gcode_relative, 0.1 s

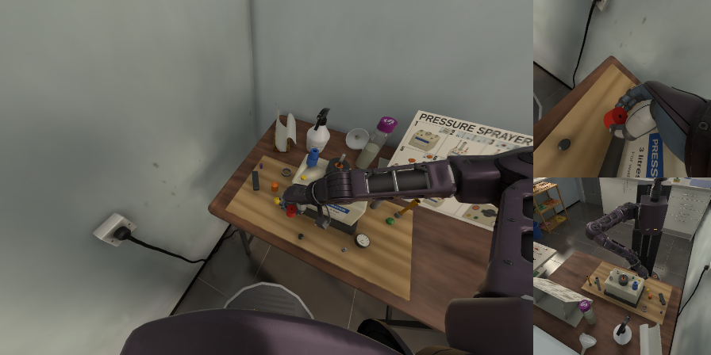R 391 -36 94, 0 0 -100, 38 92 0, 25, tips 13 19 104, 21 57 105, 5 56 105, -8 33 52, -18 33 47. Base. Camera 124 7 610, 59 8 -80, 12 -99 0

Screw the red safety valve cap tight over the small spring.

G91 G1 X0.5 Y-0.9 Z23.6 A0.1 B-0.1 C-0.3 S10.0
M100 (thumb) 0.4 1.4 -0.5
M100 (ring) 0.0 0.0 -1.1
M100 (little) 0.0 0.1 -1.1
